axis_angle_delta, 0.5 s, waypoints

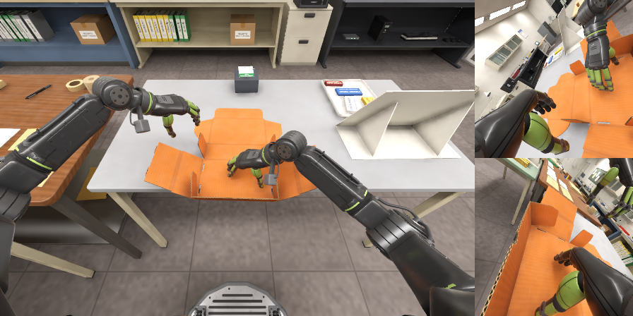R 474 -28 804, 1 2 -100, 39 92 2, 96, tips 17 -9 124, 21 104 125, 4 106 126, -12 107 121, -28 104 102. L 576 166 943, 22 -7 -97, -51 84 -18, 67, tips 15 -5 126, 21 -86 125, 4 -87 125, -12 -88 122, -27 -85 109. Base. Head 0 50. Camera 100 1 1363, 64 0 -77, 0 -100 0

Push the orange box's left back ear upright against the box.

right position: 0.6 1.1 -1.1; rotation: 0.00 0.01 1.00 19.1; gripper: 9.6; thumb: -0.1 -0.3 -0.1; index: 0.0 0.1 -0.1; middle: 0.0 0.0 0.0; ring: 0.0 0.0 0.0; little: 0.0 0.0 0.0
left position: 5.4 -2.7 -4.8; rotation: 0.30 0.06 -0.95 30.6; gripper: 3.9; thumb: 0.0 -1.5 -0.1; index: 0.0 1.3 0.0; middle: 0.0 1.5 0.0; ring: 0.0 1.5 0.0; little: 0.0 1.0 0.0
base: 0.0 0.0 0.0
head: 0.1 0.0
